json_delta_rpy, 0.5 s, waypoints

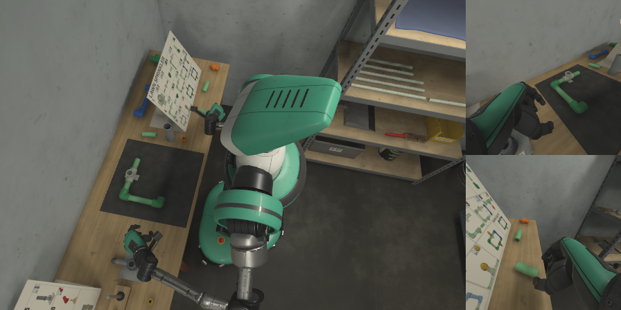R 258 -382 81, 36 -34 -87, -43 -89 17, 25, tips 15 19 124, 15 75 126, 6 43 74, -10 40 66, -22 39 59. L 385 255 149, -5 -50 -87, -97 24 -8, 23, tips 15 -20 124, 15 -74 125, 7 -43 74, -10 -40 66, -21 -39 59. Base. Camera 80 409 1305, 2 -43 -90, -98 -17 7

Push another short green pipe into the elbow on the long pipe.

{"right": {"position": {"x": -4.7, "y": -7.2, "z": -22.5}, "rotation": {"roll": -0.1, "pitch": 0.0, "yaw": -1.0}, "grip": 0.27, "thumb": {"thumb_x": -0.2, "thumb_y": -0.3, "thumb_z": 0.0}, "index": {"index_x": -0.1, "index_y": -0.2, "index_z": 0.0}, "middle": {"middle_x": 0.0, "middle_y": 0.0, "middle_z": 0.1}, "ring": {"ring_x": -0.1, "ring_y": -0.3, "ring_z": 0.3}, "little": {"little_x": 0.8, "little_y": 0.1, "little_z": -0.1}}, "left": {"position": {"x": 0.2, "y": -0.3, "z": 0.2}, "grip": 0.25, "thumb": {"thumb_x": 0.1, "thumb_y": 0.2, "thumb_z": 0.0}, "index": {"index_x": 0.0, "index_y": -0.1, "index_z": 0.0}, "middle": {"middle_x": 0.0, "middle_y": 0.0, "middle_z": 0.1}, "ring": {"ring_x": 0.0, "ring_y": 0.0, "ring_z": 0.2}, "little": {"little_x": 0.7, "little_y": -0.1, "little_z": -0.4}}, "base": {"forward": 0.0, "left": 0.1, "turn_left": 0.0}}
